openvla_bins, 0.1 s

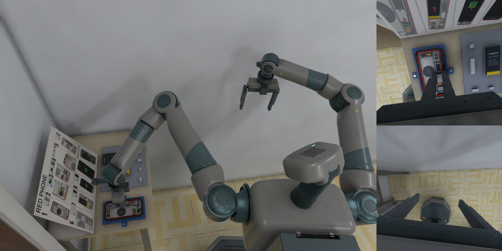R 330 -91 1329, -4 65 76, 100 4 2, 128. L -301 354 1242, -5 65 76, -17 -76 63, 16. Base. Camera 1225, 4 -65 -76

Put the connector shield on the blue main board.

128 128 128 128 128 128 255 128 129 129 128 128 128 23 128 128 128
